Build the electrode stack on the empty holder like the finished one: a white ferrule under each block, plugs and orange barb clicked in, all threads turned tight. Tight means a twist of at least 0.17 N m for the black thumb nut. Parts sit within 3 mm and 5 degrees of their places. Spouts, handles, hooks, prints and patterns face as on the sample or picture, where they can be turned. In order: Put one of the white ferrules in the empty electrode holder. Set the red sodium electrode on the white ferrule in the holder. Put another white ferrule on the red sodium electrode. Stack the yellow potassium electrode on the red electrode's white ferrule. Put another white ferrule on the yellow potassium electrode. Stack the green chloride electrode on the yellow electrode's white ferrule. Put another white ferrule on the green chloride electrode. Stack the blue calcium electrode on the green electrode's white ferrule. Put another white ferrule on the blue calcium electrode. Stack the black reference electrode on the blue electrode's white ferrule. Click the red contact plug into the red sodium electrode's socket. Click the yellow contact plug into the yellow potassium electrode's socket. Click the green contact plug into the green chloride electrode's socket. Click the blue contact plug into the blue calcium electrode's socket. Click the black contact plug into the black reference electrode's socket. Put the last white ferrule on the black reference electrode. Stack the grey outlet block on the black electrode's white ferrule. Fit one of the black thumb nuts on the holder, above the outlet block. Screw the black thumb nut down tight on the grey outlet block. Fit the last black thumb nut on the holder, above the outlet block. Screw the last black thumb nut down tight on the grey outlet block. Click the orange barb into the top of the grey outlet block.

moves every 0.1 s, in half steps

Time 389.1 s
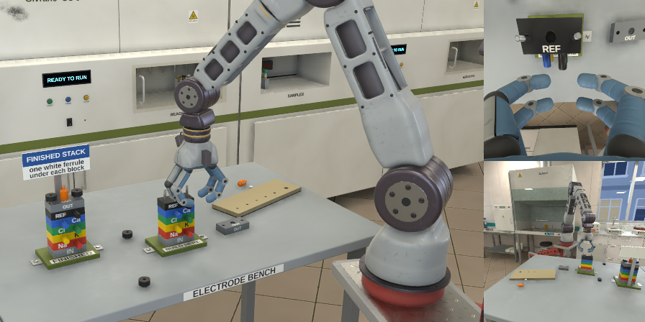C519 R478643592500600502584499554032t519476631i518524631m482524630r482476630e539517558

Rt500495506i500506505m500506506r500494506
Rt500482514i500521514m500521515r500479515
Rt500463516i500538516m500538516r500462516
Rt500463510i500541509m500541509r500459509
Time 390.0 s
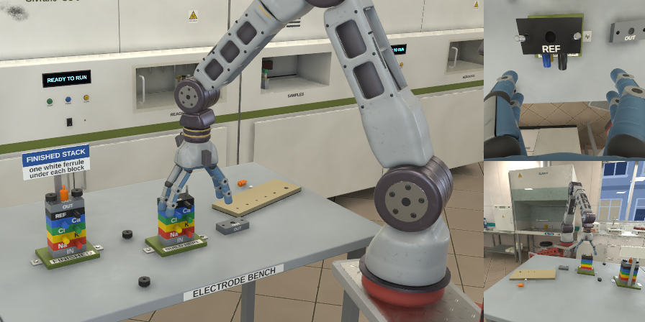C519 R478643592500600502584499554126t519426647i518574646m482574646r482426646e539517558

R500490502t500507499i500494500m500494500r500506500
R502480506t500509499i500490500m500491500r500509500
R507470518500498500500t500510500i500490500m500490500r500510500
R514466537500488498500t500509500i500490500m500490500r500510500
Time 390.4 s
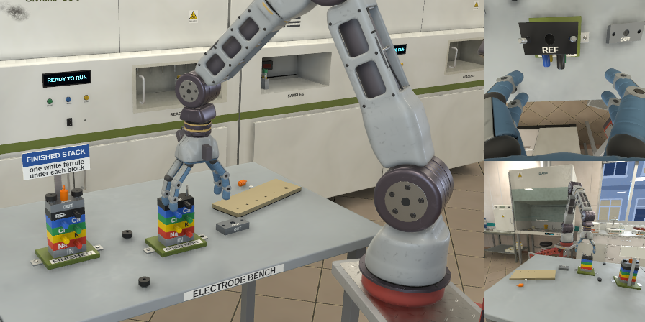C519 R479639594500600502584499554111t519436646i518564647m482564647r482436647e541516558

R526476566498460494500t500507500i500490500m500490500r500510500
R533490588496432492500t500505500i500489500m500489500r500511500
R534504594495416490500t500505500i500489500m500489500r500511500
R533512588493408490500t500506500i500489500m500489500r500511500
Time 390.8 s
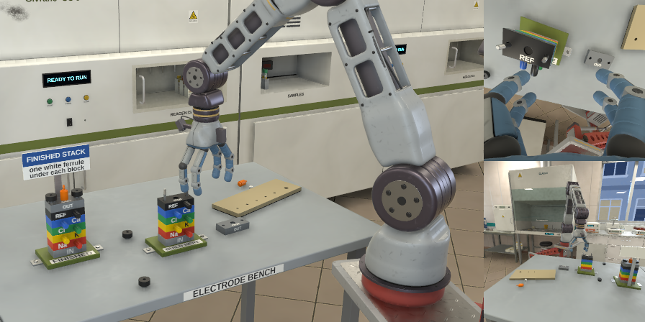C519 R485636610504600500554497584090t519445647i518551647m482551647r482449647e542517565

R531520584491406489500t500507500i500489500m500489500r500511500
R531522584488406491500t500508500i500488500m500488500r500511500
R531524582486406493500t500508500i500488500m500488500r500512500
R531524582484406495500t500509500i500488500m500488500r500512500
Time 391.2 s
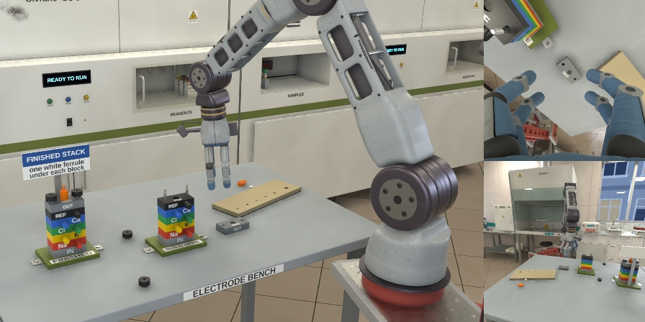C519 R491640627512599497490504599067t519454647i518537647m482538647r482462647e539523577

R531524582482406495500t500509500i500488500m500488500r500512500
R531524582482408495500t500509500i500494500m500489500r500511500
R531524582480408497500t500509500i500495500m500495500r500505500
R529524582476408499500t500510500i500496500m500496500r500504500
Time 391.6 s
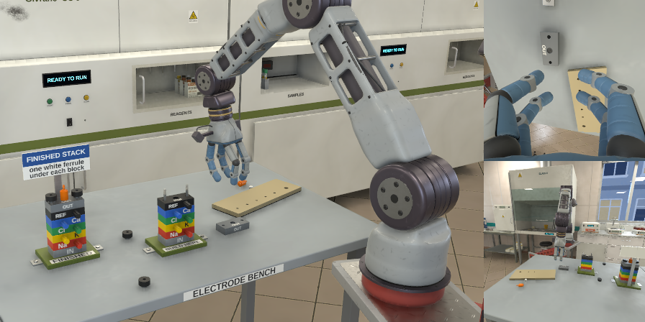C519 R498645645518598493431518570045t519466647i518527647m482525647r482475647e536532589

R531524584474410500500t500511500
R531526582474410504500t500507499i500488497m500488497r500512497
R531524582472410506500t500501500i500499500m500499500r500501500
R529524582470412506500t500501500m500502500
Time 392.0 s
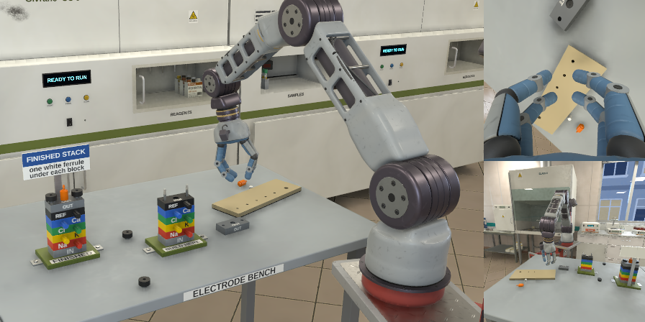C519 R504650662523596486403524509028t519475646i518519645m482518645r482481646e536543603

R529526582469412508500m500505501r500495501
R531526584467414510500
R533526588467416514500
R533528588469420514500
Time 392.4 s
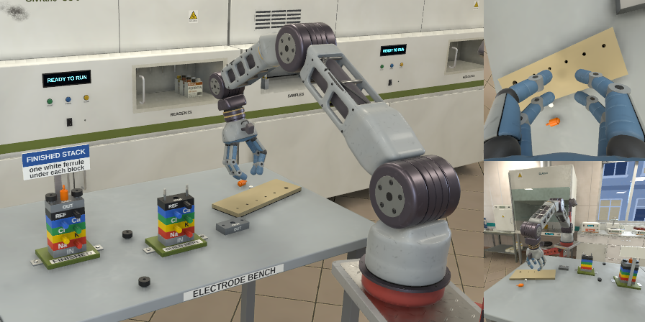C519 R510655680526594479416511447031t519476646i518523647m482523646r482477647e536561617

R530532576477444511500
R523534559488470505500
R514528535496488502500
R507518514
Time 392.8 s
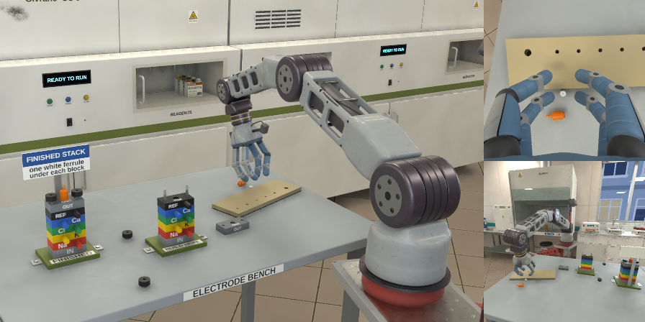C519 R515662693528593475434500425031t519476646i518523647m482523646r482477647e537579627

hold
hold
hold
hold
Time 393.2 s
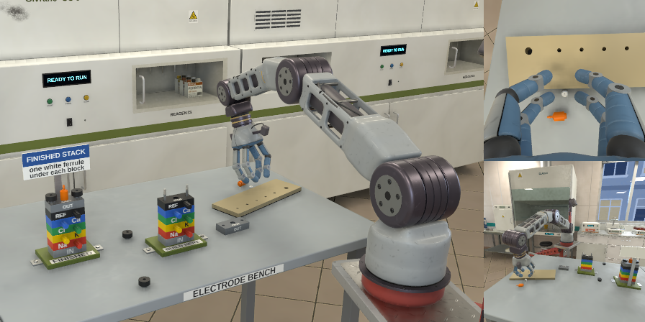C519 R515663693528593475434500425031t519476646i518523647m482523646r482477647e537579627

R498514500t500503500i500496500m500497500r500504500
R498526502t500505500i500495500m500495500r500505500
R498530500i500495500r500505500
R500522500t500504500i500495500m500495500r500505500
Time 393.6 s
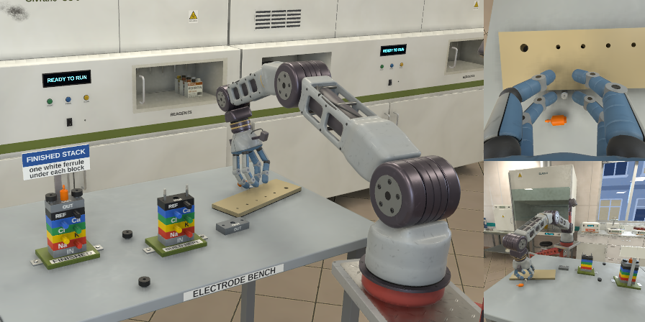C519 R515667693528593475434500425022t519481646i518518647m482519646r482481647e537582627

R500516500t500504500i500495500m500495500r500505500
R500510502t500504500i500495500m500495500r500505500
R500506500t500504500i500495500m500495500r500505500
Rt500504500i500495500m500495500r500505500
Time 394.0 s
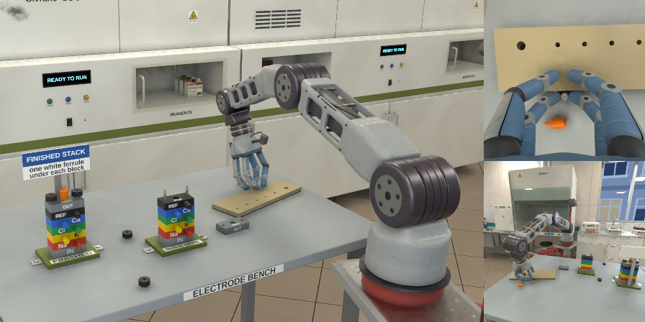C519 R515669693528593476434500425011t519486646i518513647m482513647r482487647e537583628

Rt500504500i500495500m500495500r500505500
Rt500504500i500494500m500500499r500500499
Rt500504500i500494499m500500499r500500499
Rt500504500
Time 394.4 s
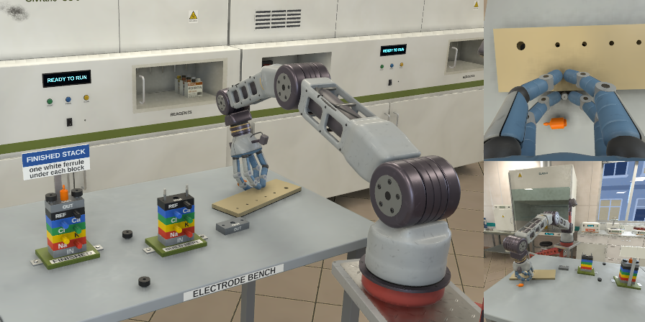C519 R515669693528593476434500425000t519491646i518506647m482513646r482487647e537583628

Rt500504500i500497500
R500498500t500505500m500500501
R500494500t500503498i500495497m500495498r500505498
R496486494t500502498i500494497
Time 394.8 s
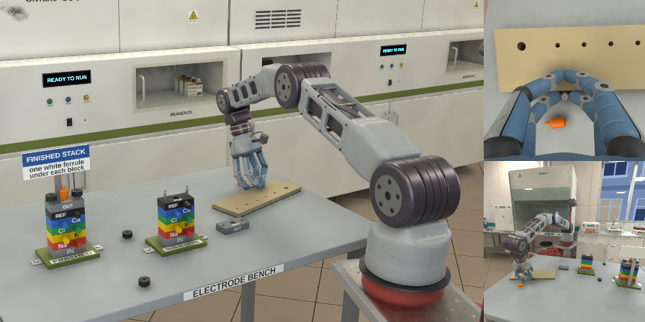C519 R515669693528593475434500425000t519493647i518506647m482512646r482488646e537583628

R487474477500498500500m500495498
R477460457500496500500
R462452428500492500500i500496498
R449450407500488500500
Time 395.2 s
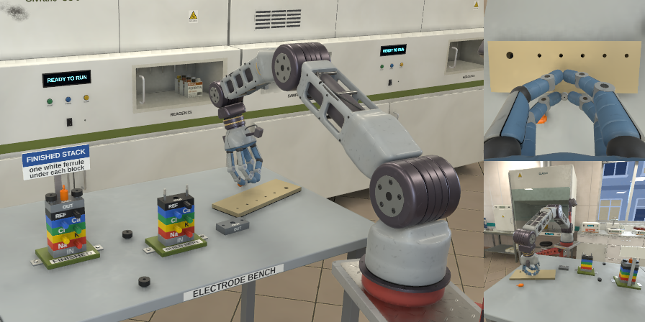C519 R509660681529593477437500422000t519492646i518505646m482512646r482488646e534570622

R442448394500484500500
R442448392500484502500
R442448390500484502500
R444448392498484500500
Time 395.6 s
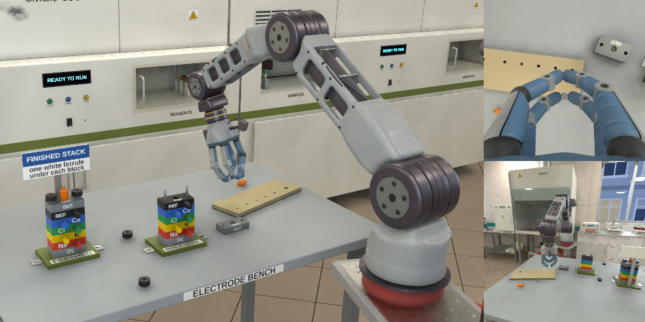C519 R499651661531593481446500416000t519492646i518505646m482512646r482488646e530551606

R442448392498484500500
R442448392498484500500
R442448392500484500500
R442450392498484500500
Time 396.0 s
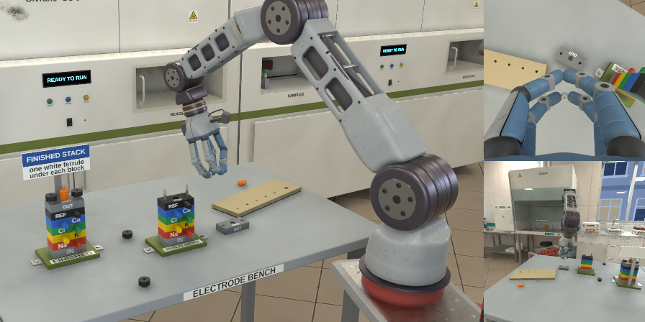C519 R486639636533593485458501409000t519492646i518505646m482512646r482488646e526539590

R442450390498484500500
R442456390498484500500
R442466390500486500500
R444482396500490500500
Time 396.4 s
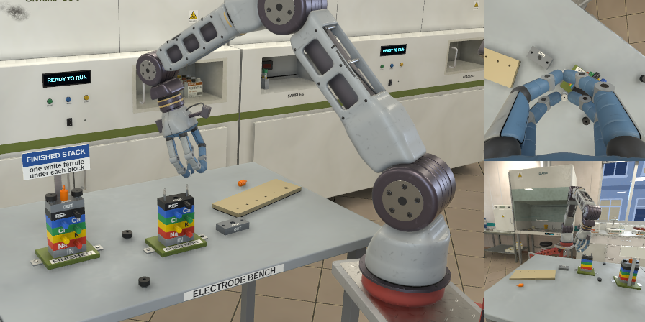C519 R474631613535593489468501405000t519492646i518505646m482512646r482488646e523532575

R457504421
R475522450498498500500t500502499
R489530477
R494524492
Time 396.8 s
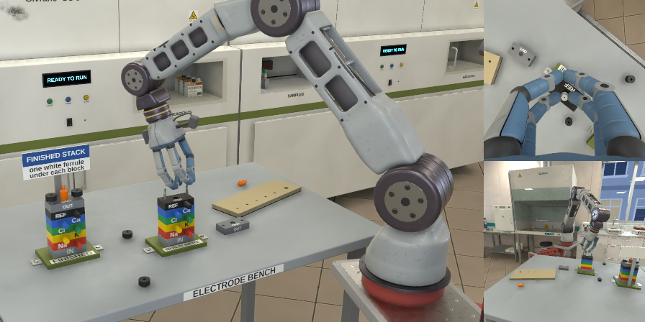C519 R470634603535593489470500405000t519492646i518505646m482512646r482488646e520532570

R498514500
hold
hold
hold
R500510500
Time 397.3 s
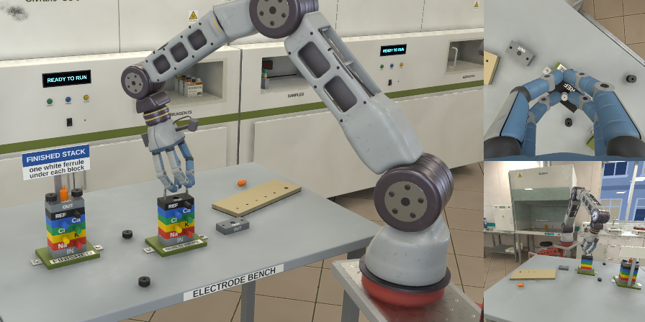C519 R469636603535593489469500405000t519492646i518505646m482512646r482488646e519533570

R500522500
R500524500
R500518500
hold
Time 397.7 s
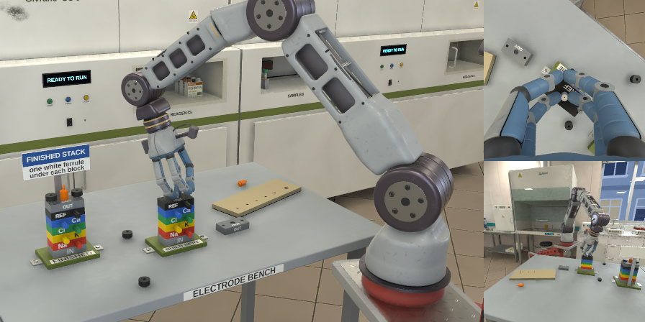C519 R469640603535593489469500405000t519492646i518505646m482512646r482488646e518534571

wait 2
Rt500501499i500497499m500497499
R500502500500502500500t500494500i500505500m500503500r500497500
Rt500481501i500521501m500516501r500485501
R500498500t500473501i500531501m500524501r500477501
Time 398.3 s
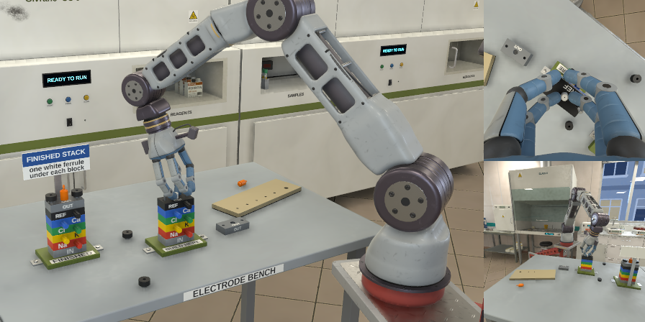C519 R469640603535593488469500405010t519484646i518511646m482515646r482485646e518534571

R500488500m500524500r500476500
R502474502m500518499r500481499
R510450509504510500500m500506500r500493500
R521438517508524500500r500499500
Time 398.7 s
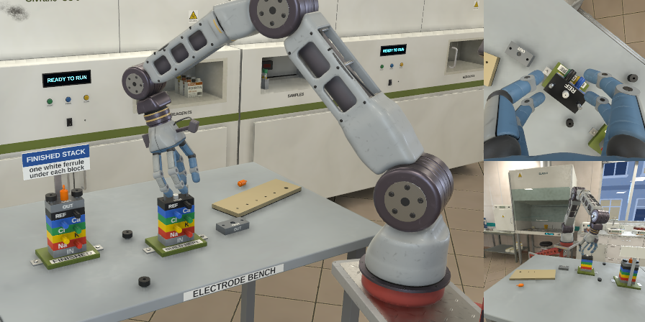C519 R470635604535593488466501406056t519464647i518536647m482539646r482461646e520532570

R540450530518558503500m500498501r500502501
R554474543528588506500m500498500r500502500
R563500550532606506500
R563522550530612506500
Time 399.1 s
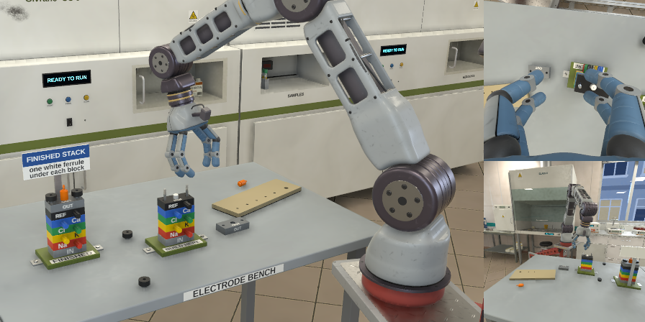C519 R480628612524596488421513440057t519464647i518536647m482537647r482463647e532525571

R561536548528614508500
R558544544526614508500
R554552539524614507500
R548560535521614509500
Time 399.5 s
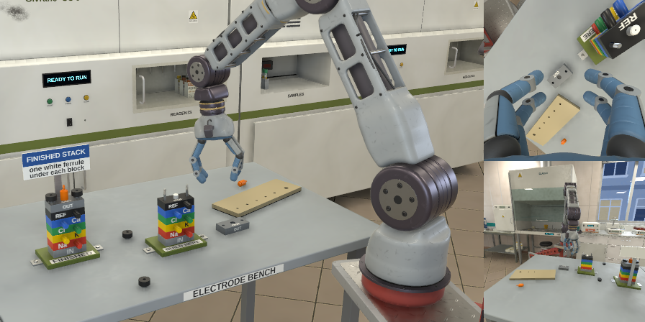C519 R491638622510599492403512520057t519463647i518536647m482537647r482463646e541521574

R542570531517612511500
R535580526515604511500
R525588520510570507500
R517588511504530502500
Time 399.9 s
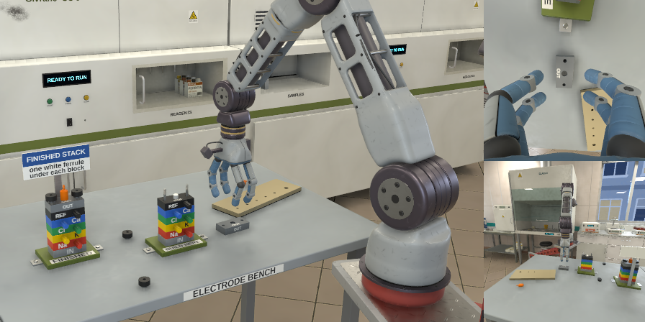C519 R498654627500600499438501579057t519463647i518536647m482537647r482463646e542524580

R508570506
R504542502
R500518500
R500506500
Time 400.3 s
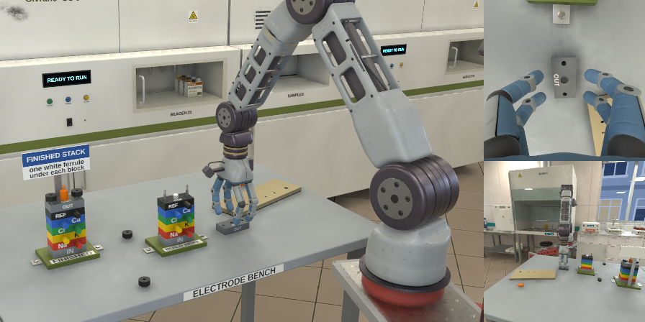C519 R500664628500600499441501580057t519463647i518536647m482537647r482463646e538528585

hold
hold
R500512498t500502500i500498500m500498500r500502500
R500526498502500500500t500505500i500495500m500495500r500505500
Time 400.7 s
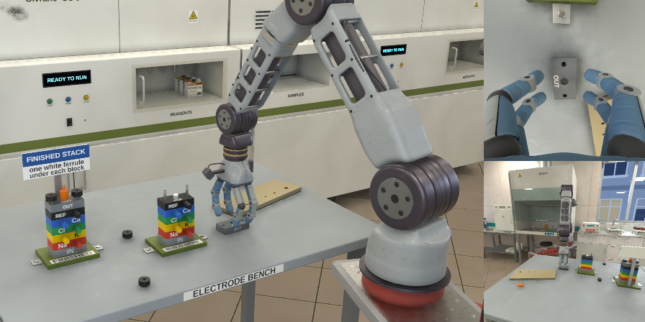C519 R500666628500600500440500580055t519464647i518536647m482536647r482464646e538529585

R500530498t500506500i500494500
R500522500t500506500i500494500m500495500r500505500
R500516500t500506500i500494500m500495500r500505500
R500512500t500506500i500494500m500495500r500505500
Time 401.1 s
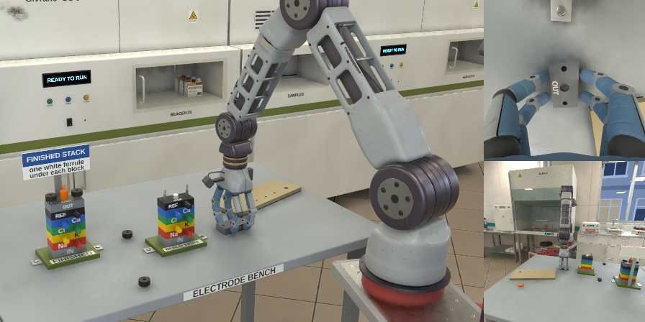C519 R500671628500600500440500580040t519472647i518528647m482530647r482470647e535531587

Rt500506500i500494500m500495500r500505500
Rt500501500i500498500m500495500r500505500
Ri500499499m500495500r500505500
Rm500500499r500501500
Rt500510497i500488496m500490497r500509497
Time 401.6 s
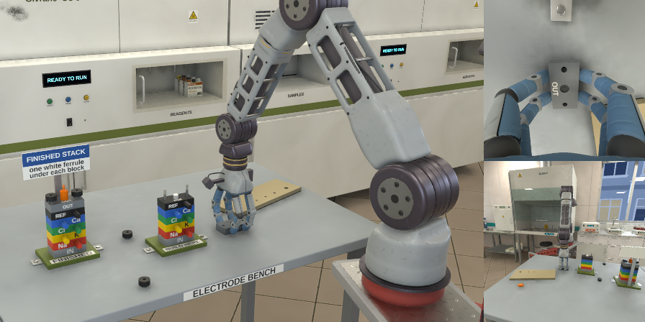C519 R500671628500600500440500580038t519473647i518527647m482527647r482474647e535531588

R500498500t500517494i500478493m500480493r500519493
R500488500t500521492i500471489m500472490r500527490
R500472500
R500446500r500525491
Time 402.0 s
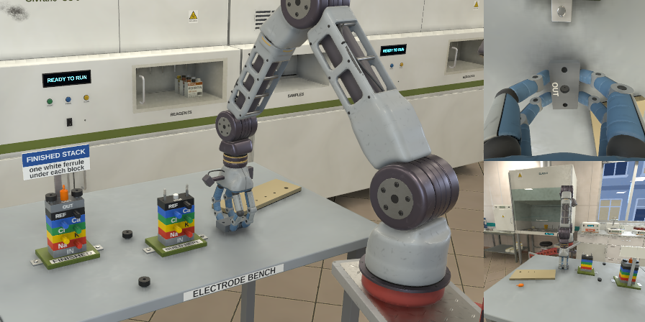C519 R500668628500600500440500580034t519476646i518526646m482526646r482476646e536530587

R498422500
R496400498
R486390493
R463394476
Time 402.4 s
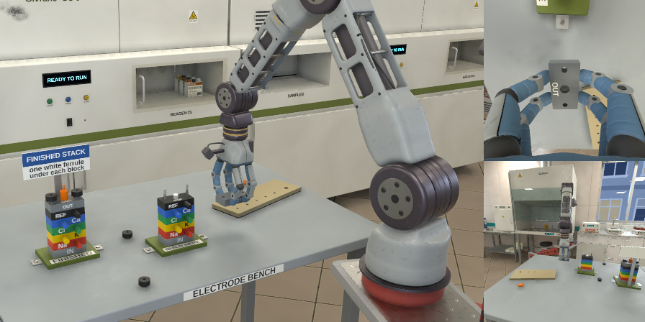C519 R499649627500600501440499580034t519476646i518526646m482526646r482475646e544521577

R436408456500502498500
R415424443500504498500
R406440436498506500500
R402454432498506502500
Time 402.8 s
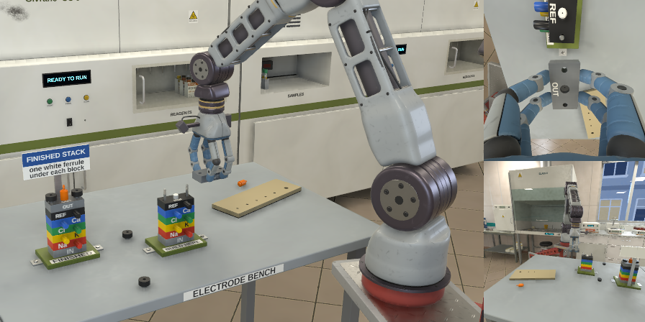C519 R483632616501600501443500582034t519476646i518526646m482526646r482475646e543518567

R404468432500506500500
R425490447500504500500
R452510467
R479518487
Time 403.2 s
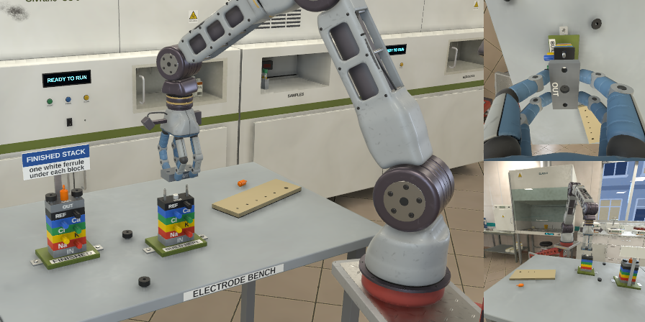C519 R467629605501600501445500583034t519476646i518526646m482526646r482475646e536520563

R490518495
R498510500
hold
hold
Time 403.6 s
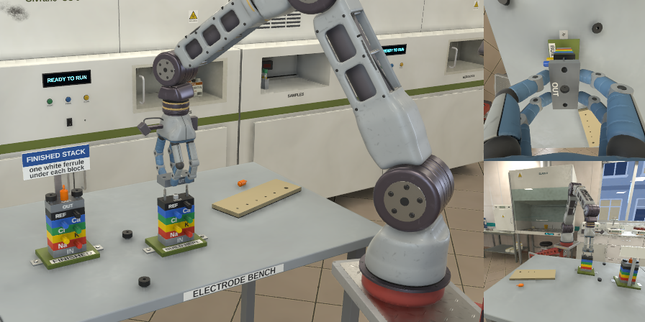C519 R466632604501600501445500583034t519476646i518526646m482526646r482475646e535520563

R502506500498500502500
R504512500
R502514500
R500512500
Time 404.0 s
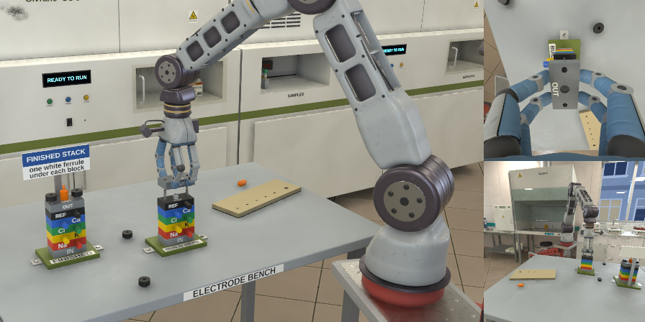C519 R466634604500600500445500583034t519476646i518526646m482526646r482475646e534521564

R500514500
R502516500
R500522500
R500528500
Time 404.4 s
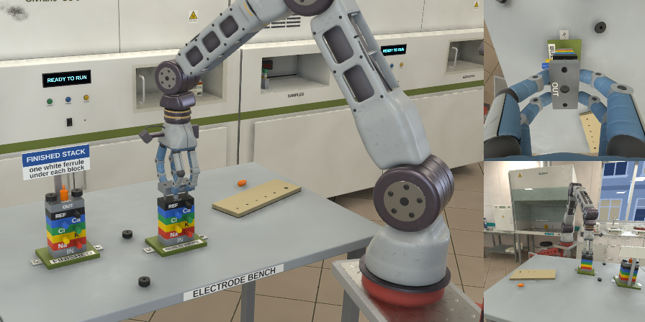C519 R466637604500600500445500583034t519476646i518526646m482526646r482475646e533522565

R500526500
R500520500
R500510500
hold
